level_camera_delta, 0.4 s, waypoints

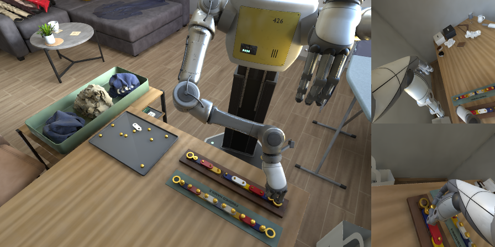R 320 801 423, 0 100 0, 10 0 -99, 2, tips 18 40 122, 19 67 123, 7 49 68, -11 47 61. L 254 281 410, 0 100 0, 37 0 93, 104, tips 9 10 133, 25 -112 135, 6 -113 135, -11 -113 131. Base. Camera 863, -1 71 71, 100 1 0

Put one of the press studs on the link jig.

R498502500500499500498t500505498i501494498m500499501r500500500 L499500500500500500500 B500500500
